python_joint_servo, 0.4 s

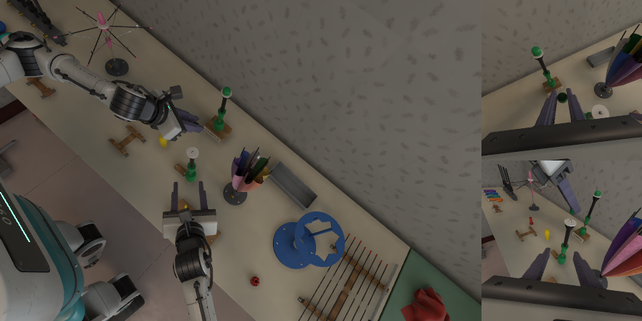R joints 50 59 -77 126 43 -29 22, 445 -54 181, 47 69 -55, 83 -56 0, 60. L joints 65 32 -71 110 37 -82 61, 571 82 226, 64 -12 -76, -19 -98 0, 25. Torso joints 388. Base. Camera 302 -236 935, 39 19 -90, 75 -63 19
right.servo_j([0.881, 1.032, -1.349, 2.203, 0.753, -0.514, 0.381])
right.gripper.move(0.060)
left.servo_j([1.141, 0.559, -1.232, 1.924, 0.642, -1.430, 1.057])
left.gripper.move(0.025)
torso.move(0.388)
base.move(0.000, 0.000, 0.000)

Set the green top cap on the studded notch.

right.servo_j([0.881, 1.031, -1.349, 2.203, 0.752, -0.516, 0.382])
left.servo_j([1.225, 0.432, -1.195, 2.041, 0.727, -1.620, 1.098])
left.gripper.move(0.021)
